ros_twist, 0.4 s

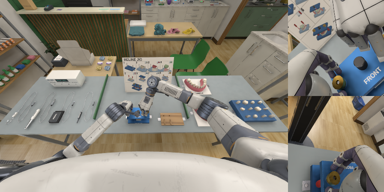R 432 -21 95, 0 0 -100, -87 49 0, 33, tips 15 23 124, 24 71 126, 6 71 126, -10 40 66, -22 40 59. L 428 104 95, -1 -1 -100, -98 18 0, 33, tips 15 -23 124, 24 -71 126, 7 -71 125, -10 -40 66, -21 -39 59. Base. Head 0 54. Camera 123 1 713, 58 0 -81, 0 -100 0

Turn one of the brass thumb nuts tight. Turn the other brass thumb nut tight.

right_twist: {linear: {x: 0.001, y: -0.001, z: 0.000}, angular: {x: -0.01, y: 0.00, z: 0.68}}
right_gripper: {position: 0.018}
right_thumb: {thumb_x: 0.000, thumb_y: 0.009, thumb_z: 0.000}
right_index: {index_x: 0.000, index_y: -0.014, index_z: 0.000}
right_middle: {middle_x: 0.000, middle_y: -0.001, middle_z: -0.002}
right_ring: {ring_x: 0.000, ring_y: 0.000, ring_z: 0.000}
right_little: {little_x: 0.000, little_y: 0.000, little_z: 0.000}
left_twist: {linear: {x: -0.001, y: -0.001, z: 0.000}, angular: {x: -0.01, y: 0.00, z: 0.69}}
left_gripper: {position: 0.019}
left_thumb: {thumb_x: 0.000, thumb_y: -0.007, thumb_z: 0.000}
left_index: {index_x: 0.000, index_y: 0.015, index_z: 0.000}
left_middle: {middle_x: 0.000, middle_y: 0.010, middle_z: 0.000}
left_ring: {ring_x: 0.000, ring_y: 0.000, ring_z: 0.000}
left_little: {little_x: 0.000, little_y: 0.000, little_z: 0.000}
cmd_vel: {linear: {x: 0.000, y: 0.000}, angular: {z: 0.000}}
head: {pan: 0.00, tilt: 0.00}
